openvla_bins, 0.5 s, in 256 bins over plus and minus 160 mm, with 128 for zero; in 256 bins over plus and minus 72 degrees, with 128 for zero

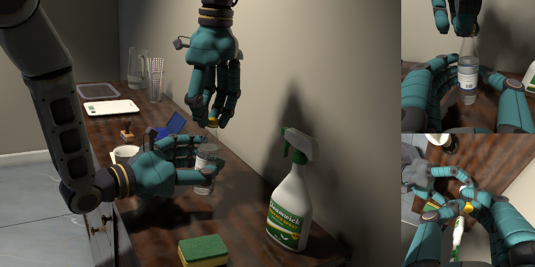R 20 -46 954, -7 92 39, 56 -29 78, 13, tips 0 -21 230, 37 -4 229, 0 20 235, -37 14 234. L 17 68 986, 81 -17 56, 59 34 -73, 50, tips 0 41 231, 37 -36 234, 0 -38 234, -37 -38 233. Camera 548, 6 -92 -39

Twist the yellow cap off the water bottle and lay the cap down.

125 132 117 134 35 88 0 128 128 128 128 128 128 128 128 128 128 128 128 128 128 128 128 128 128 45 128 128 128 128 128 128 128 128 128 128 128 128
